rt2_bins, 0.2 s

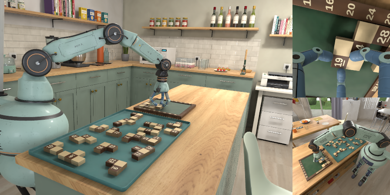R 519 -383 879, 0 1 -100, 33 94 1, 36, tips 0 -26 133, 23 13 133, -23 13 133. Base. Camera -690 -880 1245, 87 43 -24, 45 -89 5

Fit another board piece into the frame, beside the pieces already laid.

0 128 128 128 128 128 128 174 128 124 128 131 129 128 125 129 128 128 128 128
